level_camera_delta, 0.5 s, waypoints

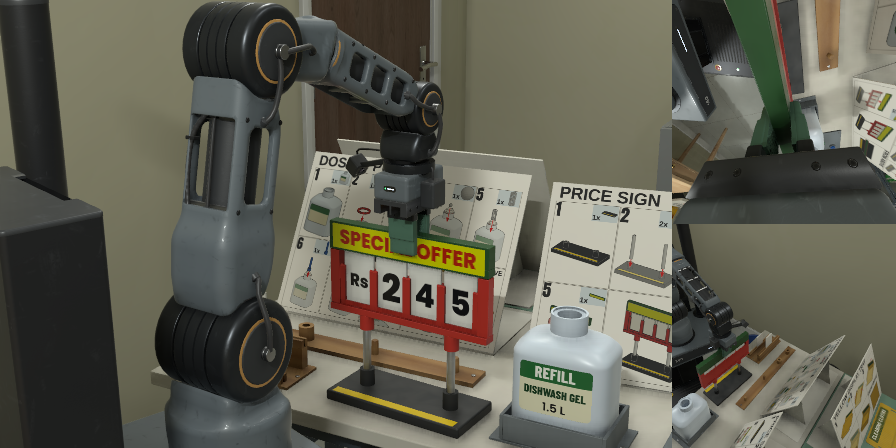R 92 417 1301, 0 100 0, 58 0 81, 17. Camera 663, -1 29 96, 100 2 0

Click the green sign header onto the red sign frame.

R501501501500500500483
